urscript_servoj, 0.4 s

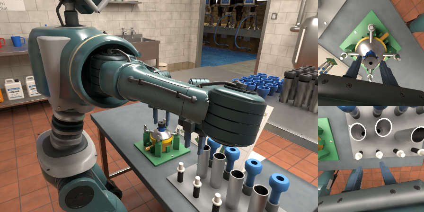R joints 85 77 -101 136 -103 80 50, 300 -280 184, 0 0 -100, 17 -99 0, 44. L joints 71 17 -92 106 71 -88 123, 358 1 136, 0 0 -100, -56 83 0, 46. Torso joints 434. Base. Camera -132 -722 601, 50 76 -40, 84 -55 1
servoj([1.4755, 1.3504, -1.7568, 2.3810, -1.7894, 1.3913, 0.8788]) # right
rq_move(153) # right
servoj([1.2389, 0.2965, -1.6008, 1.8432, 1.2306, -1.5372, 2.1475]) # left
rq_move(147) # left
set_torso([0.434])
set_base([0.000, 0.000, 0.0000])

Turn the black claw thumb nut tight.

servoj([1.1908, 0.2974, -1.5534, 1.8417, 1.1977, -1.5777, 2.5329]) # left
rq_move(236) # left
